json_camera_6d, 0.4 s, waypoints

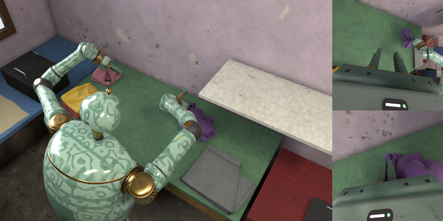R 123 -38 1690, 55 0 84, 73 48 -48, 3. L -261 -216 1669, 73 47 50, 49 14 -86, 35. Base. Camera 1296, 0 -69 -72
{"right": {"position": [0.123, -0.038, 1.690], "rotation": [0.404, -0.877, -0.259, 0.734, 0.480, -0.480], "gripper": 0.003}, "left": {"position": [-0.261, -0.216, 1.669], "rotation": [0.476, -0.870, 0.129, 0.494, 0.142, -0.858], "gripper": 0.035}, "base": [0.000, 0.000, 0.000]}

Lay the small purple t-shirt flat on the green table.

{"right": {"position": [0.025, -0.153, 1.636], "rotation": [0.317, -0.939, -0.137, 0.874, 0.345, -0.343], "gripper": 0.005}, "left": {"position": [-0.283, -0.227, 1.681], "rotation": [0.468, -0.878, 0.101, 0.436, 0.129, -0.891], "gripper": 0.035}, "base": [0.000, 0.000, 0.000]}
